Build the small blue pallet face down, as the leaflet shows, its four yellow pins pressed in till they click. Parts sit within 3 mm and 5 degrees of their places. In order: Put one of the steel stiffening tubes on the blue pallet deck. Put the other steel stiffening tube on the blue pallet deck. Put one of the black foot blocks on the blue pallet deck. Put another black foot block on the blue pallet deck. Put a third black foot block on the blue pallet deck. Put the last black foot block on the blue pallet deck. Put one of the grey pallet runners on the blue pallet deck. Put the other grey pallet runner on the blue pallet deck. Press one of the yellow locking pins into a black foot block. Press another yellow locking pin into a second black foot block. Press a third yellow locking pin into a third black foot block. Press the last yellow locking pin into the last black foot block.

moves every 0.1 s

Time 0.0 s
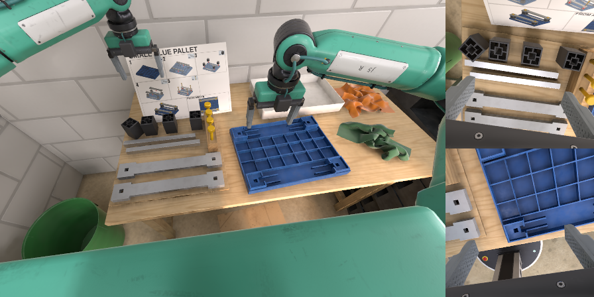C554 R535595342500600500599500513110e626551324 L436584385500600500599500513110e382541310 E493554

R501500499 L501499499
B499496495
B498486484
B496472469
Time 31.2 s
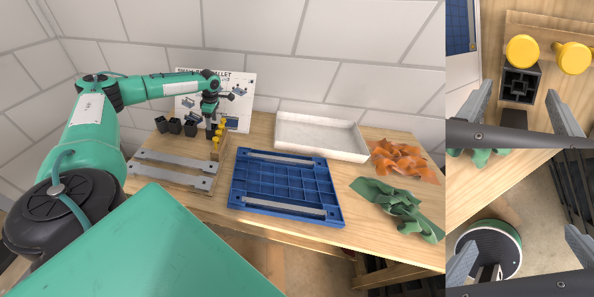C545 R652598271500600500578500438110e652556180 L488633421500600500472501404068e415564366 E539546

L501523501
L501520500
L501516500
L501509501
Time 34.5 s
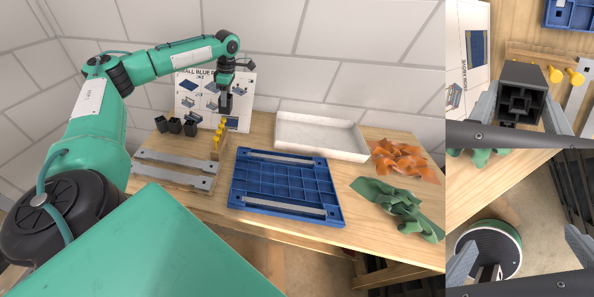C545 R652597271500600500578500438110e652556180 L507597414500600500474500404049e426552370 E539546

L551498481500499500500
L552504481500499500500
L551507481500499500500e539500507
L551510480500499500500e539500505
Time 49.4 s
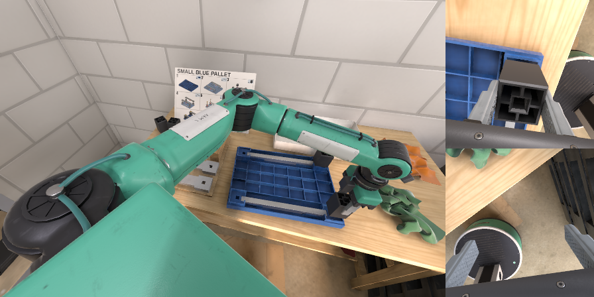C545 R652598271500600500578500438110e652556180 L596631318500600500480500402049e512569357 E539546

hold
hold
L499506501
L499512500
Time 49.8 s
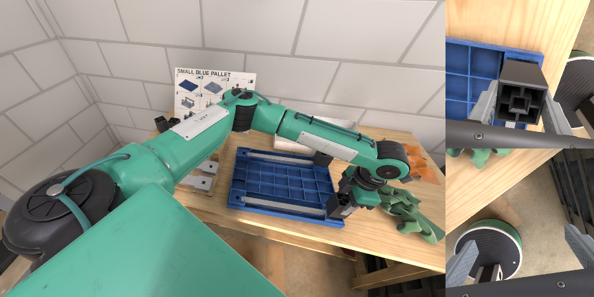C545 R652598271500600500578500438110e652556180 L596633318500600500480500402049e512569357 E539546

L499512500
L500509501
L500509501
L500510501
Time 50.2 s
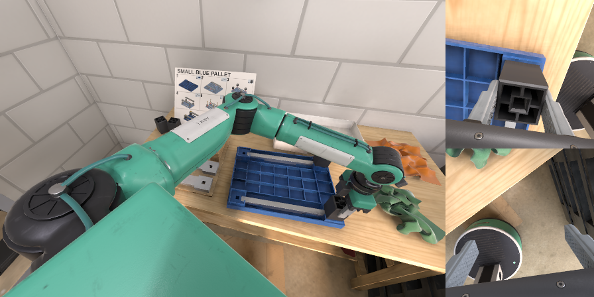C545 R652598271500600500578500438110e652556180 L596637318500600500480500402049e512572357 E539546

L500507501
hold
hold
L499504501500500500513
hold
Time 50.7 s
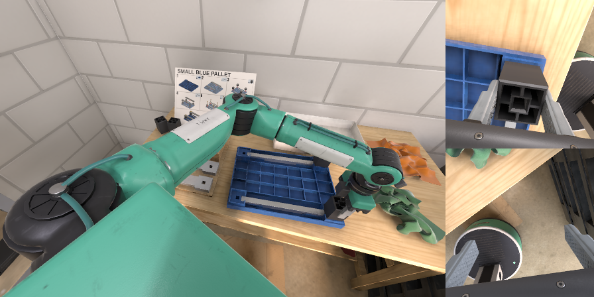C545 R652598271500600500578500438110e652556180 L596637318500600500480500402056e512572357 E539546

hold
hold
L500492502
L500479502
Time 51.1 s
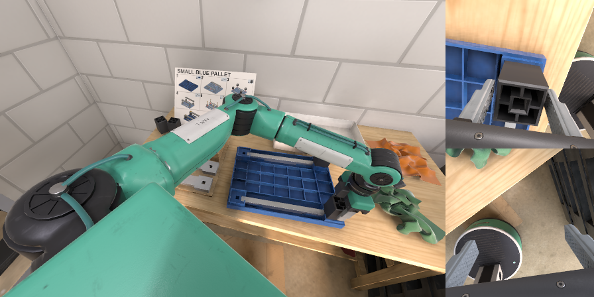C545 R652598271500600500578500438110e652556180 L596637318500600500480500402062e512572357 E539546

L494468505500500500506e495481506
L485464512e486476512
L474470521
L464484528
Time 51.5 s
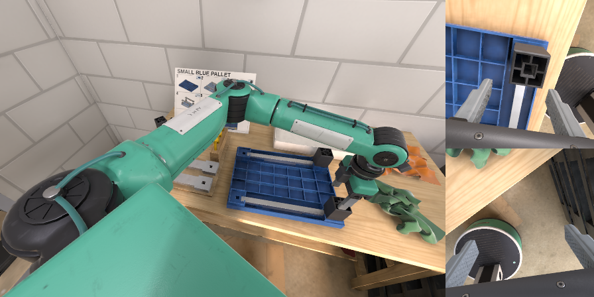C545 R652598271500600500578500438110e652557180 L590623323501600500480500402068e505564362 E539546

L458494532
L457498533
L457499532e454495517
L457499532499501501500
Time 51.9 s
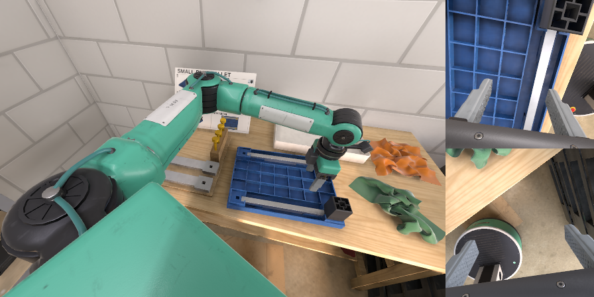C545 R652598271500600500578500438110e652556180 L571620336501600500480500402068e485562371 E539546

L458498533
L457498533
L457498532
L458498533e450494504
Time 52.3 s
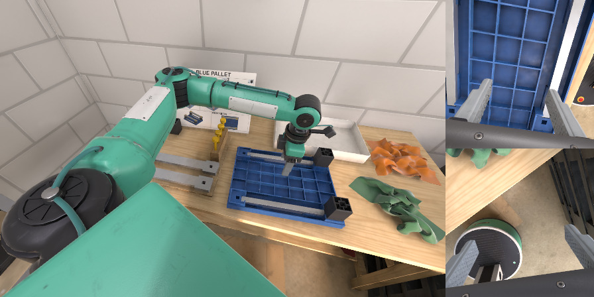C545 R652598271500600500578500438110e652556180 L552619349500600499479500402068e463562375 E539546

Re500498500 L458498533500501500500
L458498532
L457499532
L457500532500500501500
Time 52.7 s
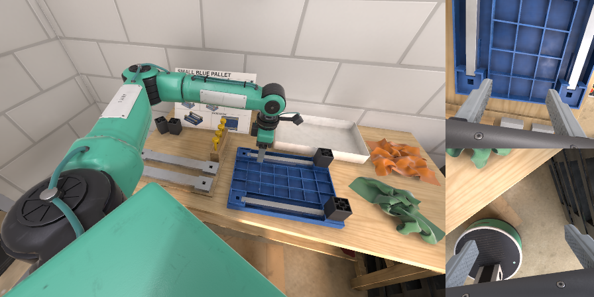C545 R652598271500600500578500438110e652556180 L534618363501600500479500402068e441560374 E539546

L459498532
L458498533
L458498532
L458498532500501500500
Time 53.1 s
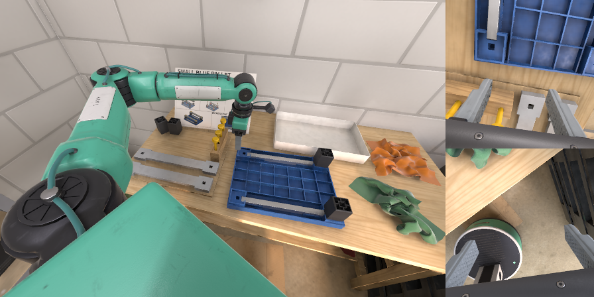C545 R652598271500600500578500438110e652556180 L515617377500600500479500402068e422560369 E539546

L458499532
L459500532
L459502533e471496486
L458503533
